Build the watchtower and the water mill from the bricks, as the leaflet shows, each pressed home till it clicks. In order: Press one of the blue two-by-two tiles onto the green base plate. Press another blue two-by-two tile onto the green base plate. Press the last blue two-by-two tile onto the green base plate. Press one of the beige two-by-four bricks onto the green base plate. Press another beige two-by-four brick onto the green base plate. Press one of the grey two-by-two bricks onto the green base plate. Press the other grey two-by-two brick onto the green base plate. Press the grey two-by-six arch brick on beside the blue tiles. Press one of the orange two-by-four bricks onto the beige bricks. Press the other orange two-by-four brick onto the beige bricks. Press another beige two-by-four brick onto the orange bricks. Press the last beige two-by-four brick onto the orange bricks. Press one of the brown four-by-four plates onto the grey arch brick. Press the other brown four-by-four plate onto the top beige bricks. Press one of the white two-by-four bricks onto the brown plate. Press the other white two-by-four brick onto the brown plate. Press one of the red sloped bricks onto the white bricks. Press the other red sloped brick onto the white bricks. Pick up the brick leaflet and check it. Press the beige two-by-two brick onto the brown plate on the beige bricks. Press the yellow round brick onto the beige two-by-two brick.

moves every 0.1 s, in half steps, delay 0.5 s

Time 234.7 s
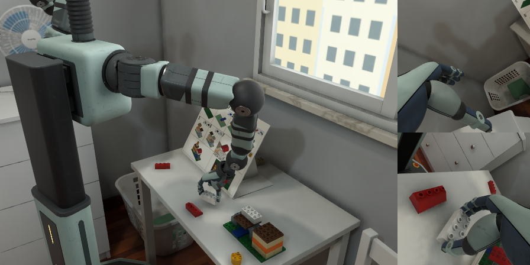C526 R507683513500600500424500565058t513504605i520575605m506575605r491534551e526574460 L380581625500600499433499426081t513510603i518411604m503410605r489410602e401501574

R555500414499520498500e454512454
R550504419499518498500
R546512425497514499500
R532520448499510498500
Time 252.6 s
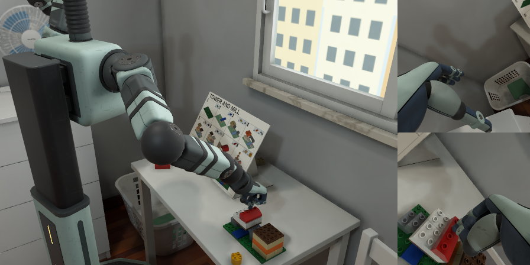C526 R538672477502600501585497553000t518536568i516533602m505537562r492534556e480584417 L378581625500600499433500426081t513510603i518411604m503410605r489410602e401501575

Ri496525507
Ri496527508
Ri496528507
hold
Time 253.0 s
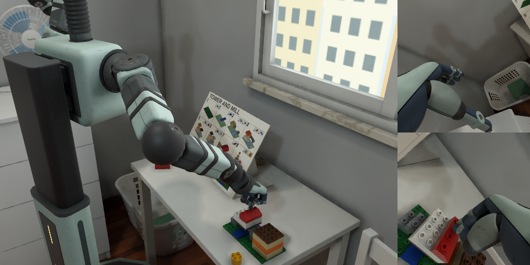C526 R538672477502600502584497553000t518537567i516533601m505537562r492534556e480584417 L379581625500600499433500426081t513510603i518411604m503410605r489410602e401501575

R489524485
R486496490
R492484494i496526504
R501486502i497520501
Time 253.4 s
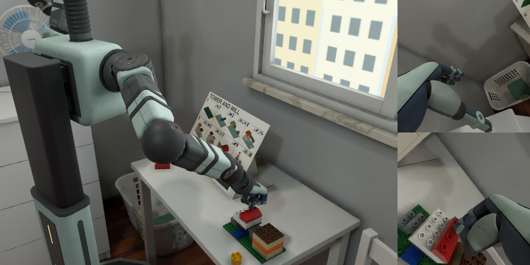C526 R538672477502600502584498554000t518537567i516533601m505537562r492534556e480584417 L379581625500600499433500426081t513510603i518411604m503410605r489410602e401501574

Ri501492499
Ri502483497
Ri503482497
hold
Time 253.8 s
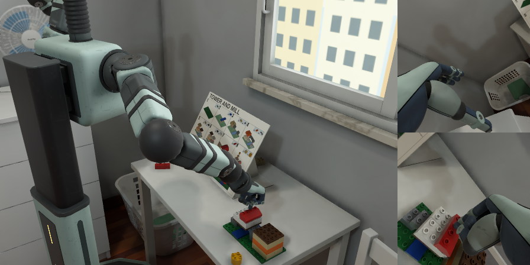C526 R536671475499600500584501554000t518537567i513552607m505537562r492534556e479582416 L379581625500600499433499426081t513510603i518411604m503410605r489410602e401501574

R499502498i501496499
R499514496
R497524497499498498500e501516504
R497524499e503514503
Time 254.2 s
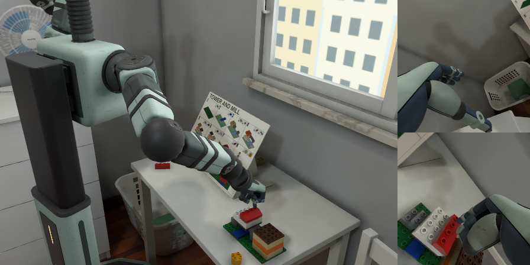C526 R536669475499600500584501554000t518537567i513547606m505537562r492534556e479581416 L380581625500600499433499426081t513510603i518411604m503410605r489410602e401501574

R494522495498500501500e503512503
hold
R492522494
Ri499505502
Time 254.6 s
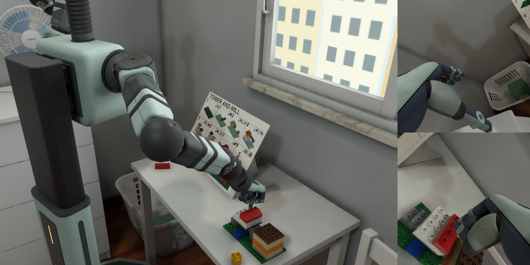C526 R536671475500600500584500554000t518537567i515540605m505537562r492534556e479583416 L380581624500600499433499426081t513510603i518411604m503410605r489410602e401501574

hold
hold
R489528493i498507502
R489534493
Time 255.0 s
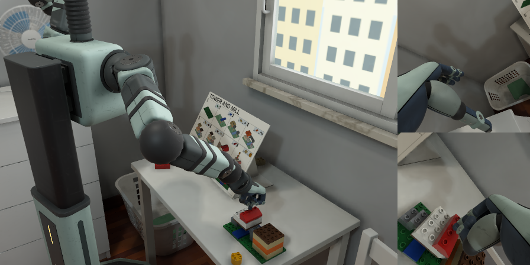C526 R537672476502600500584498554000t518537567i515536603m505537562r492534556e479583417 L379581625500600499433499426081t513510603i518411604m503410605r489410602e401501574

R489536493i498510503
Ri497512504
Ri497513504
hold
Ri497514504
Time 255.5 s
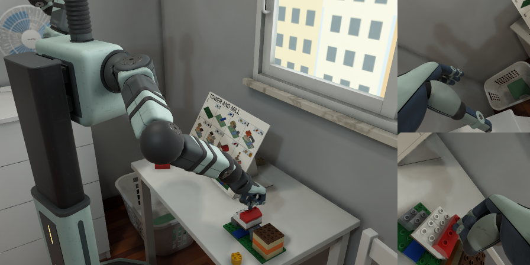C526 R537672476502600500584498554000t518536568i515534602m505537562r492534556e479584417 L379581625500600499433499426081t513510603i518411604m503410605r489410602e401501574

R487538492i497515505
R487540492i497516505
Ri497517505
R487540492i497515505
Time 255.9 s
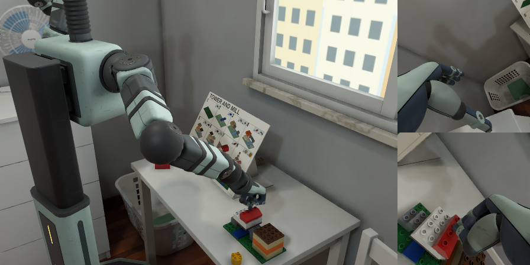C526 R537672476503600501584498554000t518536568i516534602m505537562r492534556e480584417 L379581625500600499433500426081t513510603i518411604m503410605r489410602e401501574

Ri497517505
Ri496518505
Ri496520506
R487540485i496520506
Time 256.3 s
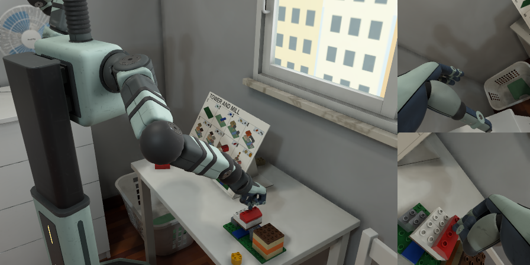C526 R537672476503600501584497554000t518537567i516534602m505537562r492534556e480584417 L379581625500600499433500426081t513510603i518411604m503410605r489410602e401501574

R490538482i496521506
R490540482i496522506
hold
Ri495525505
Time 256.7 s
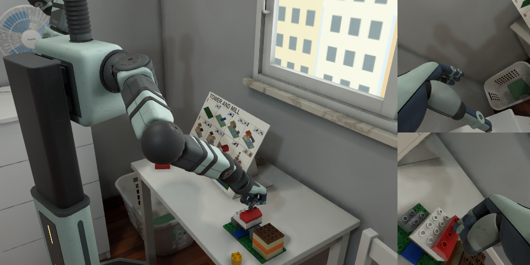C526 R538672476503600501584497554000t518537567i516534601m505537562r492534556e480584417 L379581625500600499433500426081t513510603i518411604m503410605r489410602e401501574

Ri495526505
R493536485i495527505
R492510488i495528505
R491486492i495526505
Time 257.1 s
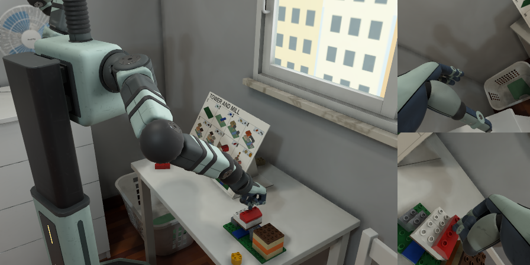C526 R537672476502600501584498554000t518537567i515534602m505537562r492534556e480584417 L378581625500600499433500426081t513510603i518411604m503410605r489410602e401501574

R499482498i496522503
Ri499501500
Ri502488498
Ri502485498
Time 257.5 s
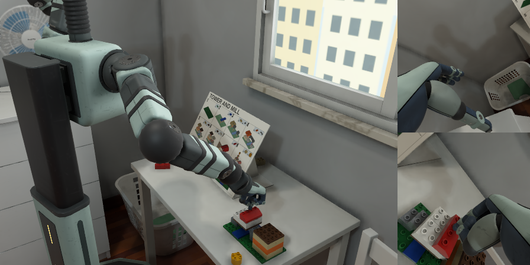C526 R536671475501600500584500554000t518537567i514541605m505537562r492534556e479582416 L379581625500600499433500426081t513510603i518411604m503410605r489410602e401501574

Ri502489498
Ri501493498
R504502501500502500500
R513508502500506500500e508514506
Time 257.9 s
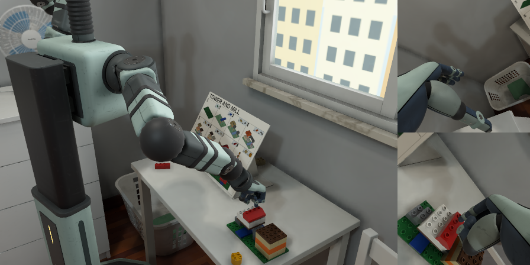C526 R536669475500600499584501554000t518537567i512554608m505537562r492534556e478581416 L380581624500600499433499426081t513510603i518411604m503410605r489410602e401501574

R516514503500508500500
R507518502
R500518500
R496518501
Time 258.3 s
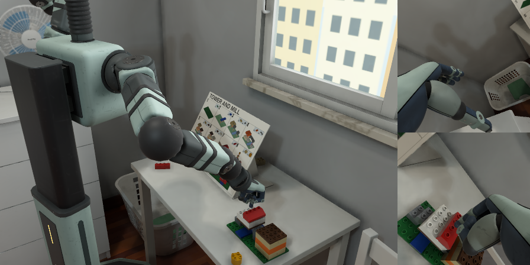C526 R536669475500600499584500554000t518537567i514541605m505537562r492534556e479581416 L380581624500600499433499426081t513510603i518411604m503410605r489410602e401501574

R496516501
hold
R493514498i499506502
Ri499507503
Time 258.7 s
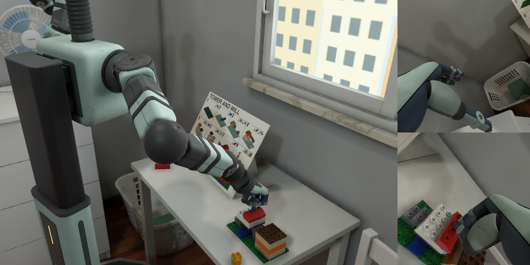C526 R539673475500600499586500550000t518537567i515537603m505537562r492534556e481584417 L380581625500600499433499426081t513510603i518411604m503410605r489410602e401501574

Ri499508503
R491518497i498509503
R492524496
R492528496i498510503
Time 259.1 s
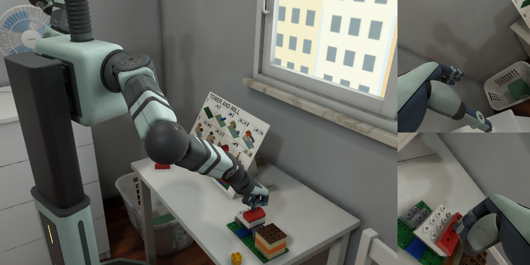C526 R539673476501600500586499550000t518537567i515535602m505537562r492534556e481584417 L380581624500600499433499426081t513510603i518411604m503410605r489410602e401501575

Ri498512504
Ri498513504
Ri498514504
hold
